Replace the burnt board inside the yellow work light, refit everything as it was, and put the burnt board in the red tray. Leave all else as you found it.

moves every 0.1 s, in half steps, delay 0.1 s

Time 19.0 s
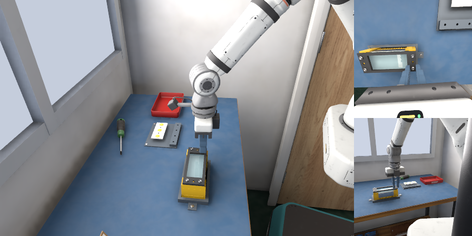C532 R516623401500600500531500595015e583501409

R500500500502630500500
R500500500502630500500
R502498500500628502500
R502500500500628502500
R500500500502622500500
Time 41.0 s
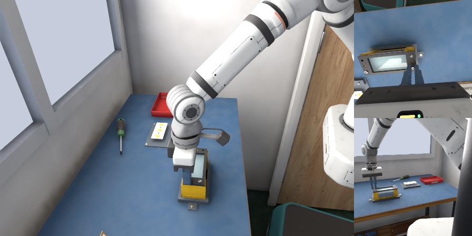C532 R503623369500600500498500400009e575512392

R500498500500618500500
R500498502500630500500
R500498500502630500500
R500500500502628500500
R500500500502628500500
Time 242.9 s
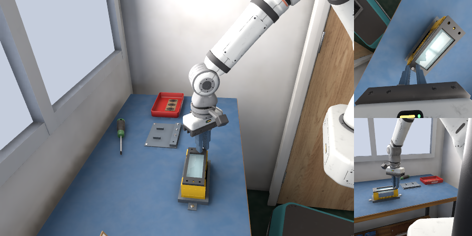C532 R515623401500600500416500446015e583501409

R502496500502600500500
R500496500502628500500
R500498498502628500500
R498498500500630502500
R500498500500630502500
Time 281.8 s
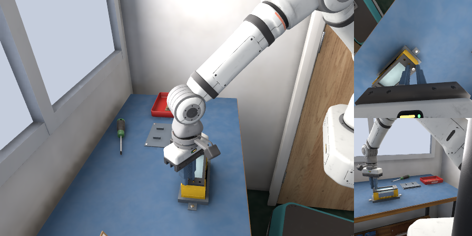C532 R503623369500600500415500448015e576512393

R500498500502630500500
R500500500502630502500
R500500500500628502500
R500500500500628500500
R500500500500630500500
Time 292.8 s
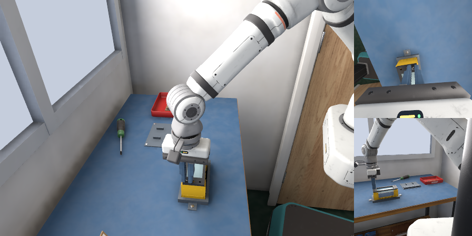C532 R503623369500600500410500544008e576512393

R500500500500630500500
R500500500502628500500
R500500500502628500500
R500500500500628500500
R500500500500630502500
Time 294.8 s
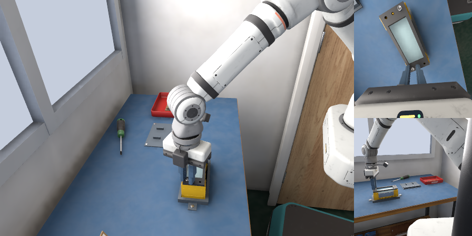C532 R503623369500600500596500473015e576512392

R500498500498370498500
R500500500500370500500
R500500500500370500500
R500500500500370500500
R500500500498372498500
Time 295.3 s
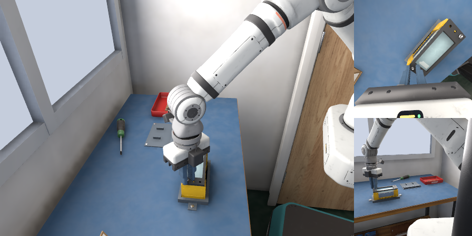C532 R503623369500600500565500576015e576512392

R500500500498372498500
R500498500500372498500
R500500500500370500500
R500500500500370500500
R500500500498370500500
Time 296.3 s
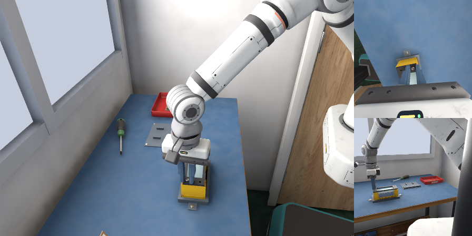C532 R503623369500600500400500504015e576512392

R500500500498370500500
R500500500500372500500
R500500500500372500500
R500498500500372500500
R500498500500370498500
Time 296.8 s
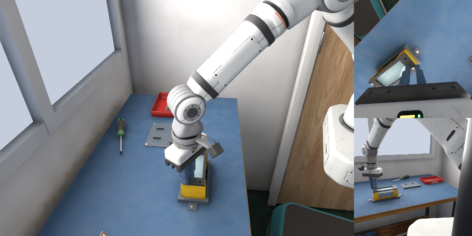C532 R503623369500600500453500412015e576512392

R500500500500378498500
R500500500498420500500
R500500500498468500500
hold
hold
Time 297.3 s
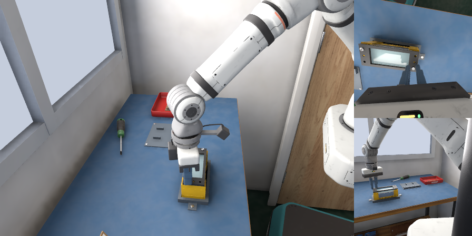C532 R503623369500600500509500400015e575512393

hold
R500500500500500500486
hold
hold
hold
hold
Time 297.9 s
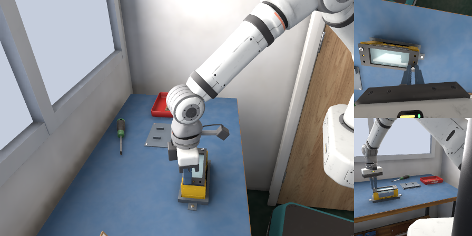C532 R503623369500600500509500400008e575512392

hold
R502500500500526500500
R502500500502574500500
R502500500502612500500
R500500500502628500500
R500500500500630500500
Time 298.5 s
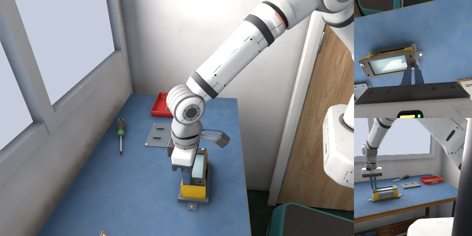C532 R503623369500600500456500410008e575512392

R500500500500628502500
R500500500502628502500
R500500500502630500500
R500500500500630500500
R500500500500628500500
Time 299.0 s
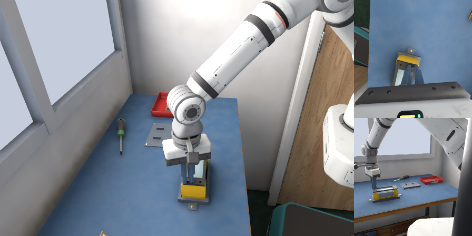C532 R503623369500600500400500501008e575512392

R500500500502628500500
R500500500502630500500
R500500500502630502500
R500500500500630502500
R500500500500628502500
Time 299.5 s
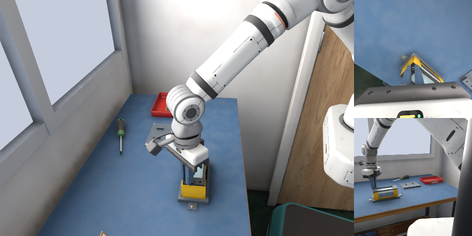C532 R503623369500600500458500591008e575512392

R500500500500628500500
R500500500502628500500
R500500500502630500500
R500500500502630500500
R500500502500630500500
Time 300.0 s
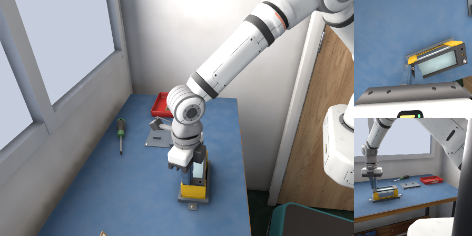C532 R503623369500600500554500584008e575512392

R500500502500630500500
R500500502502630500500
R502500500502628500500
R502500500502628500500
R502500500502602500500
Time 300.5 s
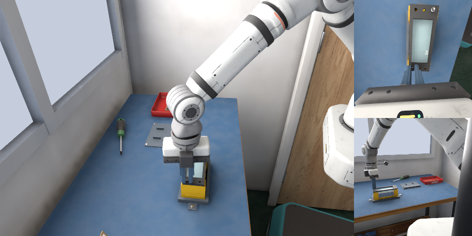C532 R503623369500600500597500477008e575512392

R502500500502556500500
hold
hold
hold
R500500500500548500500
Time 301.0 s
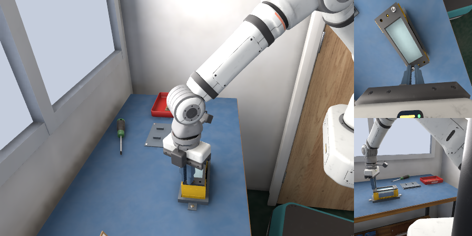C532 R503623369500600500583500444008e575512392

R500500500500580500510
R500500500500526500507
R500500500500436500500
R500500500500384500500
R500500500498372500500
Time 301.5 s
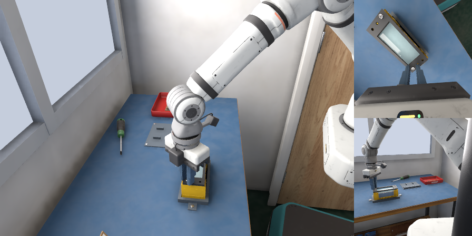C532 R503623369500600500583500444015e575512392

R500500500498370498500
R500500500500378498500
R500500498500420500500
hold
R500500500500494500500
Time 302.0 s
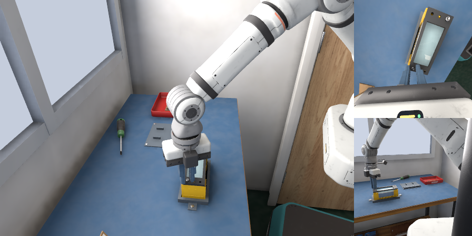C532 R503623369500600500595500531015e576512392

hold
hold
R500500500500500500485
hold
hold
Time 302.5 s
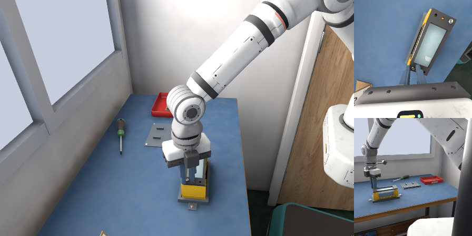C532 R503623369500600500595500532009e575512392

hold
hold
hold
R500500500500528500500
R500500500500576500500
R500500500500612500500
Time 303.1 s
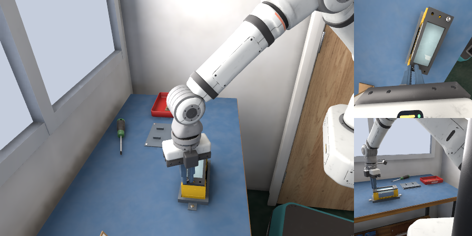C532 R503623369500600500600500510008e575513392

R500500500500626502500
R500500500502602502500
R502500500500556500500
hold
R500500500500502500500
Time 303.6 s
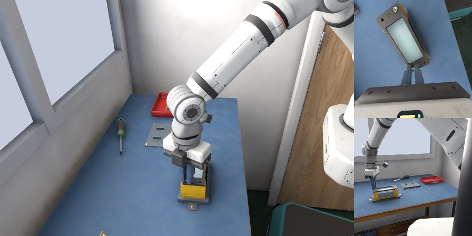C532 R503623369500600500584500445008e575512393

hold
hold
R500500500500548500500
R500500500500582500510
R500500500500526500507
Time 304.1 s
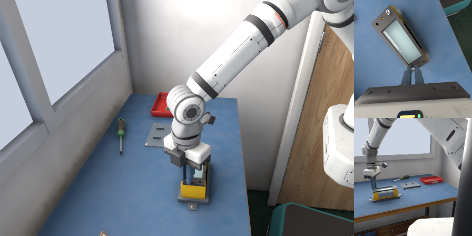C532 R503623369500600500565500424008e575512392

R500500500500436500500
R500500500500384500500
R500500500500372500500
R500500500500370500500
R500500500498370498500
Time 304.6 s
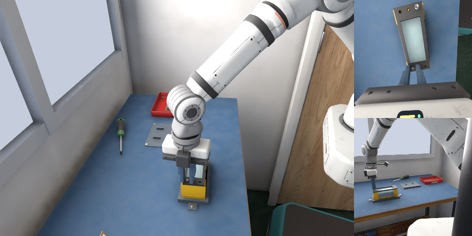C532 R503623369499600500600501498015e576512392

R502500500498372498500
R500500500500372498500
R500500500500370500500
R500500498500370500500
R502500500498372498500
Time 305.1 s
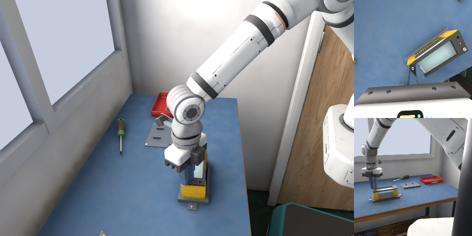C532 R503623369500600500555500583015e575512392

R502500500500372498500
R500500500500370500500
R500500500498370500500
R500500500498370498500
R500500500500372498500
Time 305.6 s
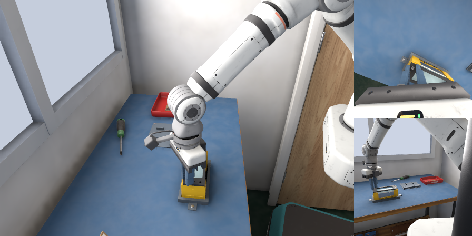C532 R503623369500600500439500580015e575512393

R500500498500372500500
R500500498500370500500
R500500500498370500500
R500500500498372498500
R500500500500372500500
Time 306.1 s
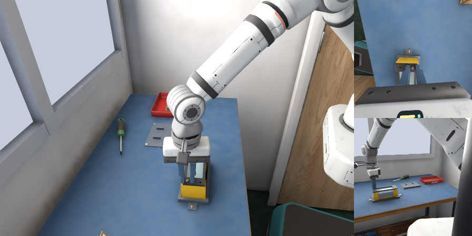C532 R503623369500600500402500480015e575512393

R500500500500378500500
R502500500500420500500
R500500500
R500500500500494500500
hold
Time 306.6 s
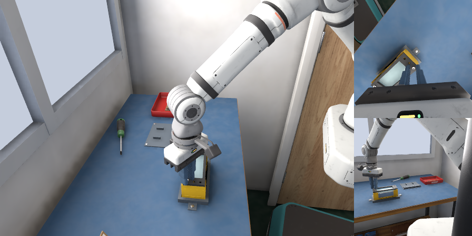C532 R503623369500600500429500430015e575512392

hold
hold
R500500500500500500485
hold
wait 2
R500500500500528500500
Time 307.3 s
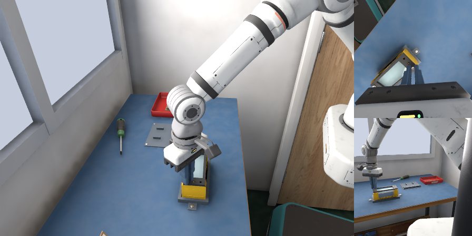C532 R503623369500600500429500430008e575512392

R500500500500576500500
R500500500500612500500
R500500500500626500500
R500500500502630500500
R500500500502630500500
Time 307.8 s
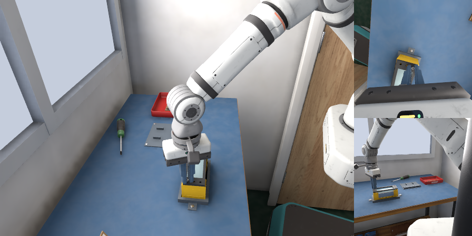C532 R503623369500600500400500499008e575512392

R500500500502630502500
R500500500500630502500
R500500500500630502500
R500500500500630500500
R500500500500630500500
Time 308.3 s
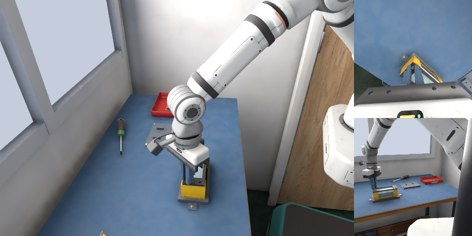C532 R503623369500600500456500590008e576512392

R500500500500630500500
R500500500502630500500
R500500502502630500500
R500500502502630500500
R500500502500630500500
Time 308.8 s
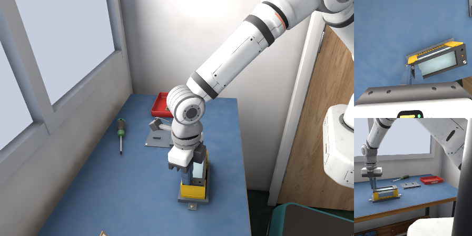C532 R503623369500600500562500579008e575512392

R502500502502628500500
R502500500502628502500
R502500500502630502500
R502500500500630500500
R502500500500604500500
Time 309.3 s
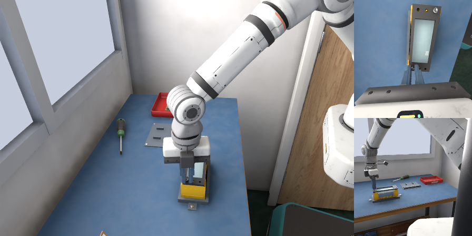C532 R503623369500600500598500479008e575512392

R502500500500556500500
hold
hold
hold
R500500500500528500500
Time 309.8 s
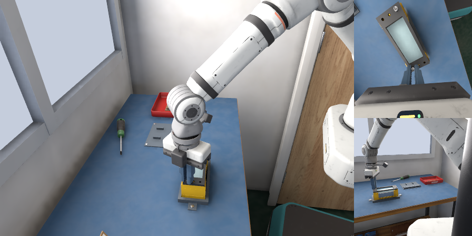C532 R503623369500600500584500446008e575512392

R500500500500556500500
R500500500500566500500
R500500500500554500510
R500500500500532500507
hold
